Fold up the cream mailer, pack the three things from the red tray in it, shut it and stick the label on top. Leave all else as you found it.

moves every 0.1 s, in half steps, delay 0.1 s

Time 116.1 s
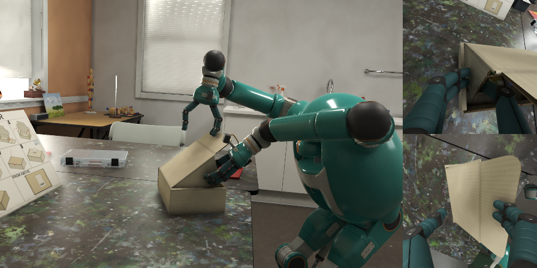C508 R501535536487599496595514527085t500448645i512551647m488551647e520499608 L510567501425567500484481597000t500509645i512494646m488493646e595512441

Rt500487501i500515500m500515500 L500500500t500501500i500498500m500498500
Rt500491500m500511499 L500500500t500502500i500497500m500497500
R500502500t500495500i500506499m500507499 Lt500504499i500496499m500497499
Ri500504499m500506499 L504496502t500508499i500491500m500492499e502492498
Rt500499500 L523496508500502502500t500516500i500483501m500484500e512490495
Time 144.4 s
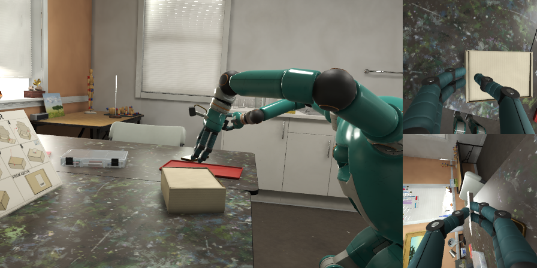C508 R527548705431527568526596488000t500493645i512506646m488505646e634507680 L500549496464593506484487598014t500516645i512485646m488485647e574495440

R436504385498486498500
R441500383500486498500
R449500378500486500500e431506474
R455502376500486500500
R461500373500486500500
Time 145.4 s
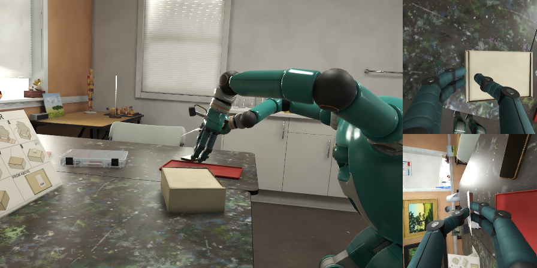C508 R504549638417529548530595494000t500493645i512506646m488505646e598513663 L500549496464593506484487598014t500516645i512485646m488485647e573496440

R502500365500488498500e438506437
R504500369498488498500e442510435
R506502369498486500500e446506431
R512504368500486500500
R516498368500486500500
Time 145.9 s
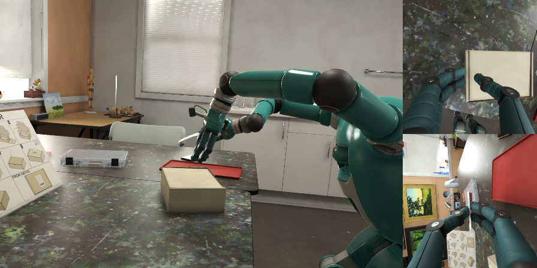C508 R504550602413530538531595497000t500493645i512506646m488505646e582515645 L500549496464593506484487598014t500516645i512485646m488485647e574495440

R525504371500484498500
R531502371500484498500
R539502374500482498500
R545502377500480498500e475504420
R554502381500480498500e481500417
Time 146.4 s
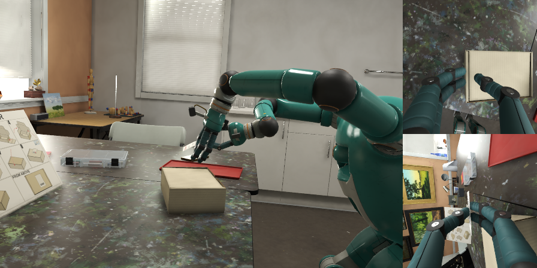C508 R512550567408532524533594502000t500493645i512506646m488505646e573517623 L500549496464593506484487598014t500516645i512485646m488485647e573496440

R560502382500480500500e484502415
R562502384498480500500
R559508392498480498500
R536500433500488498500
hold
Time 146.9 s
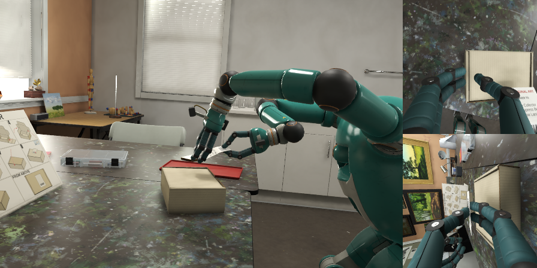C508 R527551536406533508533594507000t500493645i512506646m488505646e570519604 L500549496464593506484487598014t500516645i512485646m488485647e573495440

hold
R498500502
R494502499 L496502504
R461516493 L481514532
R427532486 L461526562
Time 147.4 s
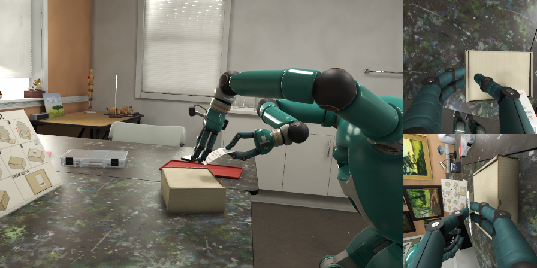C508 R526551535406533507534594508000t500493645i512506646m488505646e570519603 L499549497464593506484487598014t500516645i512485646m488485647e572496442

R412540486 L451534579
R420542485500500500500 L451532579
R449544491502500498500 L455530576
R475544494501500494500 L458528570
R490538499503500486500 L476518542
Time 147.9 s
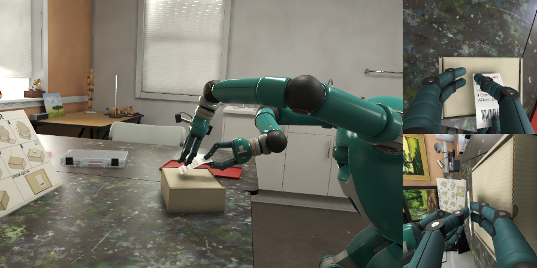C508 R508562532407535509535593508000t500493645i512506646m488505646e570526599 L487558517464593506484487598014t500516645i512485646m488485647e560501463

R496528498504500482500 L491510517
R500512498503498488500 L495516516
L493532531
R500500502500500498500 L491540539
L493542537
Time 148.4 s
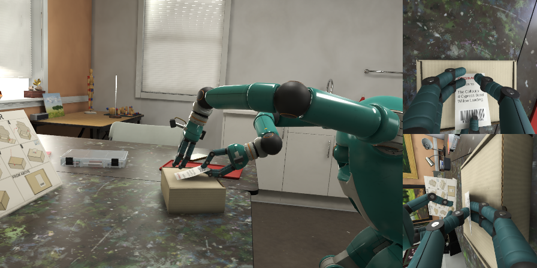C508 R508568532410544509544589510000t500493645i512506646m488505646e570526599 L484564525464593506484487598014t500516645i512485646m488485647e557505470

L496534522
L499524508
L500520500
L500520500
L500520502m500498501
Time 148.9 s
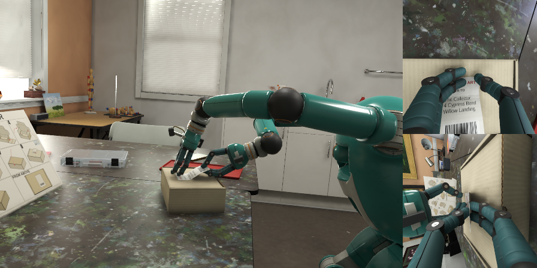C508 R508568532411544509545589510000t500493645i512506646m488505646e570526599 L483570529464593506484487598013t500516645i512485646m488487645e556508473

L500518502m500496502
Lm500495503
hold
Rt500508496i500494498m500495498 Lm500494504
Rt500503499i500498500m500498500 Lm500493505
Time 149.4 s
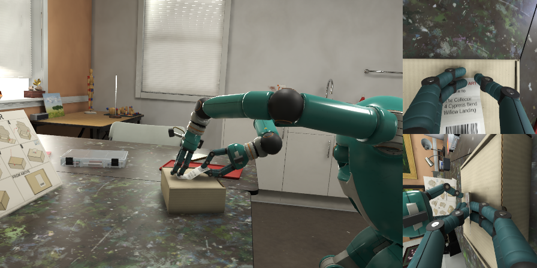C508 R508568532411544509545589510000t500493645i512506646m488505646e570526599 L483570529464593506484487598013t500516645i512485646m488488644e556508473

R502498500t500499500i500501500m500501500
R502496502t500498500i500502500m500502500 Lm500492505
R504496502t500497500i500503499m500503499 Lm500492505
R506498501t500495500i500503499m500503499 Lm500491505
R506498503t500490500i500510499m500510498
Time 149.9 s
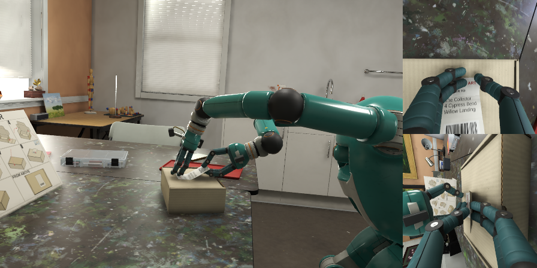C508 R509567532411544509545589510003t500490645i512511647m488510648e570526599 L483570529464593506484487598013t500516645i512485646m488488645e556508473

R506496503i500510499m500510498 Lm500490505
R506496501i500509499m500509498
R508496499t500497500i500505499m500505498 Lm500489505
Rm500503499 Lm500488505
Rm500501499
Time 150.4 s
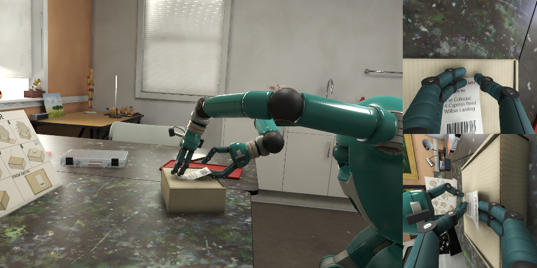C508 R510566532410543509544589510025t500481645i512523646m488522646e570526600 L483570530464593506484487598013t500516645i512485646m488487646e556508473

Ri500498500 Lm500487505
R502500502i500497500m500499499
Ri500496501m500498500 Lm500487505
Rm500498501 Lm500486505
R500502500i500498500m500497501
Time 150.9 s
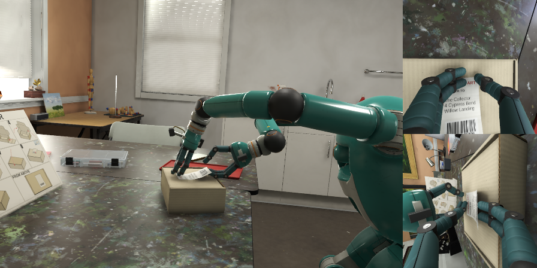C508 R510566532410544509544589510024t500480645i512521647m488522646e570525600 L483570530464593506484487598013t500516645i512485646m488487646e556508473

R514500505
R533498509i500499500 L500518498m500485505
R551492513e499488514 L500506498
R566486516 L506494499m500485505
R573476528500502498500e501492510 L532490503e509478483
